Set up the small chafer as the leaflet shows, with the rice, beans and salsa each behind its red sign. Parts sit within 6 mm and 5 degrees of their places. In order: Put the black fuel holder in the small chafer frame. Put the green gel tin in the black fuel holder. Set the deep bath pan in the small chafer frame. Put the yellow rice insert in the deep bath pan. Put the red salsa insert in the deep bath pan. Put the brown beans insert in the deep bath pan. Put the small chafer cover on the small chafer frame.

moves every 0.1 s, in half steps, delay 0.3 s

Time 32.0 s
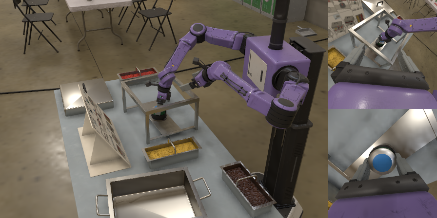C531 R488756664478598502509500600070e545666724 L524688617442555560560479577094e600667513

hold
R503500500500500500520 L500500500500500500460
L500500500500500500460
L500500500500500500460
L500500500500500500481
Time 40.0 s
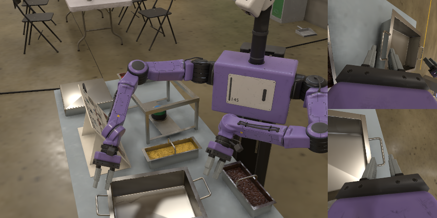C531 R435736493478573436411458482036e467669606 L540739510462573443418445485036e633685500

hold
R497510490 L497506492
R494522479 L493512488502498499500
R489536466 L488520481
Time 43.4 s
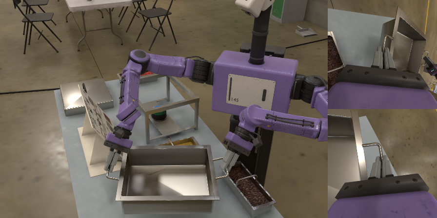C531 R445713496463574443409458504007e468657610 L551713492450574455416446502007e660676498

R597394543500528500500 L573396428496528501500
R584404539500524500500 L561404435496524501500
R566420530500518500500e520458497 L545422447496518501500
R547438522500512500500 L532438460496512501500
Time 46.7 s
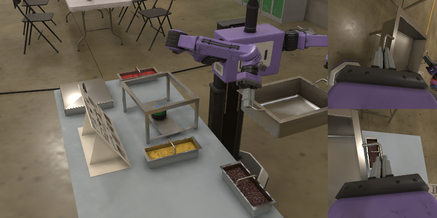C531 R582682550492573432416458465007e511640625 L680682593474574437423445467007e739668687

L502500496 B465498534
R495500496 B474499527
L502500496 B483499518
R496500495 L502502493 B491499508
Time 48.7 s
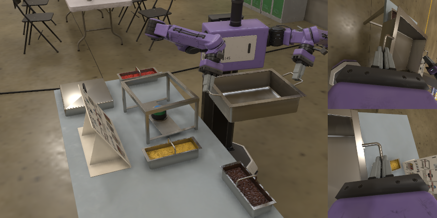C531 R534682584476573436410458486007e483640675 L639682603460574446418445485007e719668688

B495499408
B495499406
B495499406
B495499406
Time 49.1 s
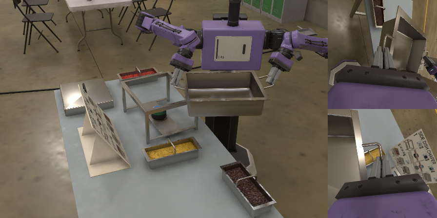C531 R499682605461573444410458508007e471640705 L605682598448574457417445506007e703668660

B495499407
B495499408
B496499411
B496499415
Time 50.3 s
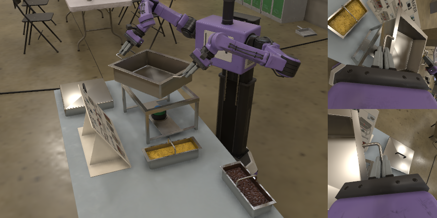C531 R438682697435573480434458563007e479640792 L516682625432574499439445556007e632668612

B497498470
R503496500 B497498478
B498498485
R503496498 L505498494 B498498492
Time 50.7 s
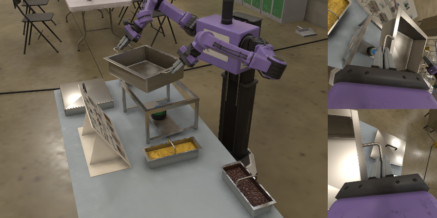C531 R434682715433573488442458570007e486640805 L504682635433574506445445563007e618668609

hold
hold
hold
hold
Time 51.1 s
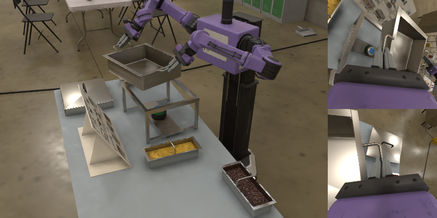C531 R434682720432573490444458571007e488640808 L502682638433574508447445565007e615668609

hold
R516504498500504500500 L504504489500504500500 B500500500
R534510491500508500500 L509510473500508500500
R565520482500516500500 L516522449500516500500
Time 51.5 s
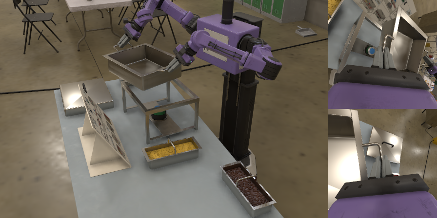C531 R434682720432573490444458571007e488640808 L502682637433574508447445564007e615668609

R590528473502522499500 L522532427502522499500
R612534468502526499500 L529540414502526499500
R624534467502528499500 L532542411502528499500
R619536473502526499500 L528542422500526500500
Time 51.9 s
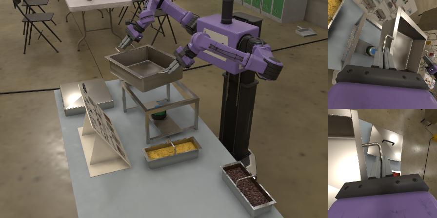C531 R441685718432573494448458575007e488637805 L503684632434574513451445568007e618670609

R605536482500522500500 L523540439500522500500
R575538489500516500500 L515538461500516500500
R548536496 L510538477
R524526499 L505528491
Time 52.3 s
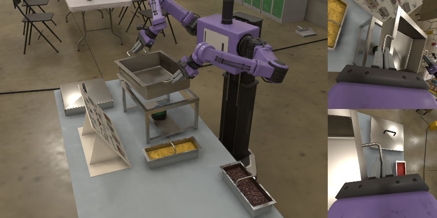C531 R458690714432574505460458581007e489632793 L508690619437574523461444573007e623673609

hold
hold
hold
hold
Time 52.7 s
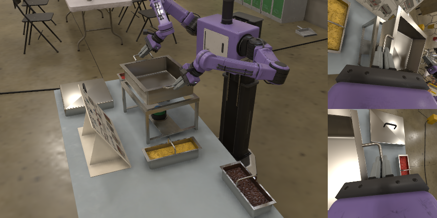C531 R464695713433574508463458583007e489631789 L509695616438574526465444575007e624674609

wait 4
L501496502
hold
R503496500
hold
hold
R503498500 L500500500
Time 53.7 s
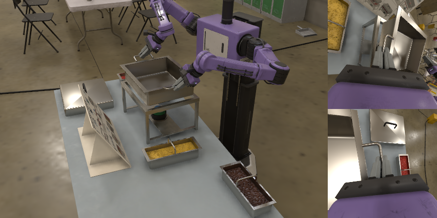C531 R464695713433574508463458583007e488631789 L509696617438574526464444575007e624674609

R503504500502500499500 L500504500499500498500
R503510500 L500512500
R503516500 L500518500
R503520500 L500520500
R504520502 L501520502
R504516502 L501516502
R503512500500498500500 L501512502
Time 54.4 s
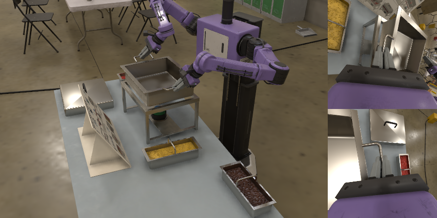C531 R464697713433574508463457583007e488632788 L509698616439575526464445575007e624675609

hold
hold
hold
hold
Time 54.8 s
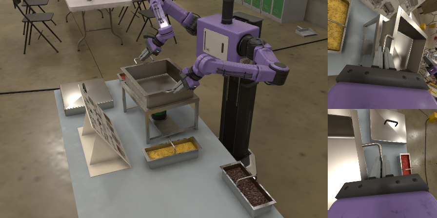C531 R464700713433574508463458583007e487633787 L509700616439575526464445575007e625675609

R503500500 L501502502
R503504500 L501506502
R503512500 L502514499
R504520499 L502522499
R504534499 L502534499
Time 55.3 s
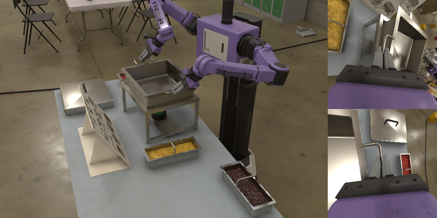C531 R464701713433574508463457583007e487633787 L509701616439575526464445575007e625676609

R503546500 L501546502
R503558500 L501560502
R503566500 L501566502
R503566500 L501566502
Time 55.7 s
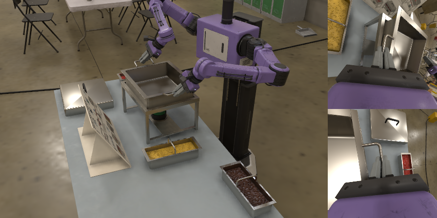C531 R464704713433574508463458583007e486634786 L509705616439575526464445575007e625676609

R503562500 L501562502
R503548500 L501550502
R503536500 L501536502
R503524500 L501524502
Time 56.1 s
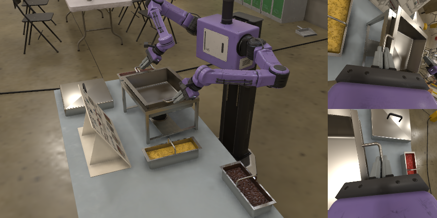C531 R464715713433574508463458583007e483638783 L509716616439575526464445575007e626679609

R503514500 L501514502
L501508502
R503502500
hold
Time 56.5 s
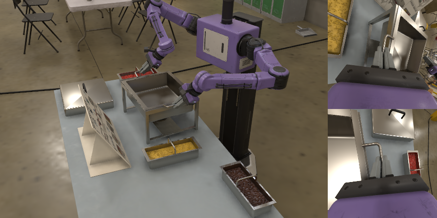C531 R464720713433574508463458583007e482641781 L509720616439575526464445575007e626681609

hold
R503502500500500500529 L501506502501500502529
R504500499 L503504500
hold
R504494499 L505494496
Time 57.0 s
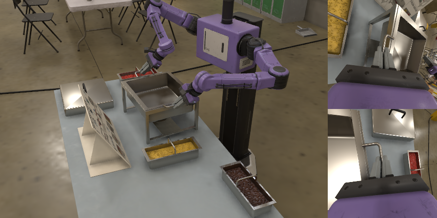C531 R464720713433574508463458583010e482641781 L509720616439575526464445575008e626681609

R512486499 L511486494
R519474498500498500500 L518476491500498500500
R519454498500496500500 L522466486502492499500
R510436500502492499500 L522462480503484498500
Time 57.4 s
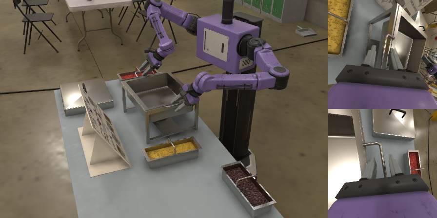C531 R465720713433574508463458583036e482640780 L509721616438574526465444575036e627681609

R478418504504486499500 L518464471506472498500e525492503
R443412511506478498500 L511470466509460498500e521498504
R407418524508466497500 L505478461509452498500
R384432537509458495500 L498486458510448497500
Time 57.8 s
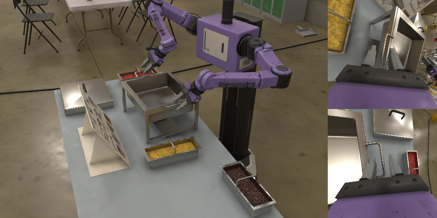C531 R467715713433574507462458582036e483638782 L512717614438574525462444574036e629679610

R374456553511452494500 L496498455512448499500
R372480567511450494500 L494508454512446499500
R379506582512450496500 L492522451511446501500
R390526593510450497500 L492532451511446501500
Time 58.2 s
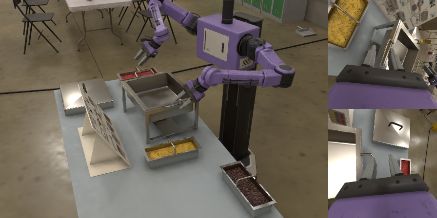C531 R457703715434575500450456574036e486636795 L513713609434574514447441561036e632679610

R409548604512450499500 L489544450511446501500
R429562614510450497500 L489550450511446501500
R454576620512452499500 L490558452510446503500
R473582622512454499500 L492564453510446503500
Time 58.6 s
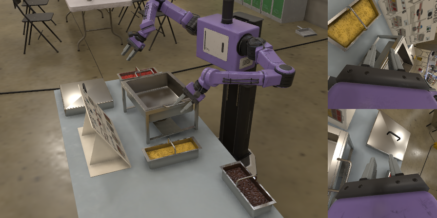C531 R436702727438578487430454554036e488650818 L512716601432574499432438538036e632679610

R496586622510454500500 L493568455510446503500
R515588620510456500500e607700576 L494572456511446504500
R533586621510456500500 L495572458509446505500
R546582624510458500500 L495572461509446505500
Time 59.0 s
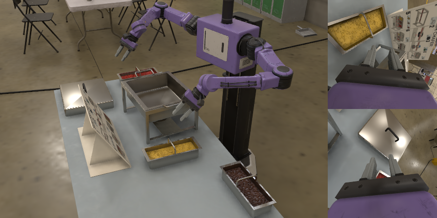C531 R429711743443579478420452535036e494665832 L510723595434574486425436518036e631681610

R558574627513458500500 L496568465508450507500
R571568627513456500500 L495566468506456505500
R583562623513454500500 L492558473505466504500
R591554617513452500500 L488548479504478502500
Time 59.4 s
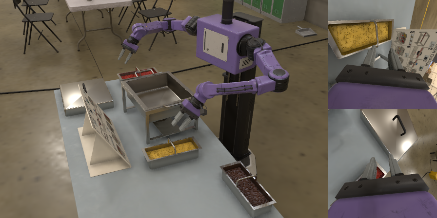C531 R433725762450580468414451511036e516698843 L509735588439573471425434491036e626686610

R593544603511454501500 L489532486
R589536588511460501500
R575532563508468501500 L498508497
R555534541507476499500e563474509
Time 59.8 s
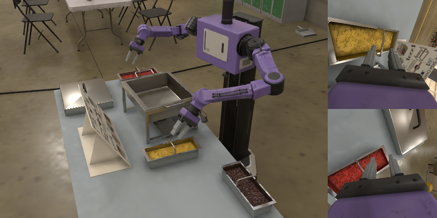C531 R442734778457582462414450491036e533705846 L508743584443573463429433477036e622689610

R529536518504484499500e529476508
R508536501
R499528496
hold
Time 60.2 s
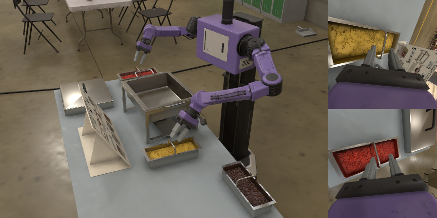C531 R455740790464583458418450472036e551704848 L508745583443573462430433475036e621689610

hold
hold
hold
hold
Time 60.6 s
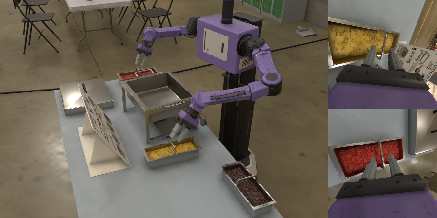C531 R455744789465584458419451469036e550703848 L508746583443573462430433475036e621689610

hold
hold
R499500498
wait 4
R496510495 L494506495
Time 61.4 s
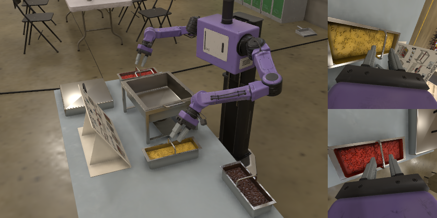C531 R455744789465584458418451469036e550703848 L508745583443573462430433475036e621689610

R493520491 L484514489497498500500
R488532484 L476524483
R482538481 L471530482
R484540479 L472530481
R486534483 L478528484
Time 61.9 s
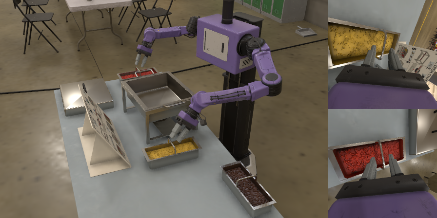C531 R454745789465584458419451469036e549703848 L507746582444573462430433475036e619690610

R491524489 L486518488
hold
R499506498 L498504497
hold
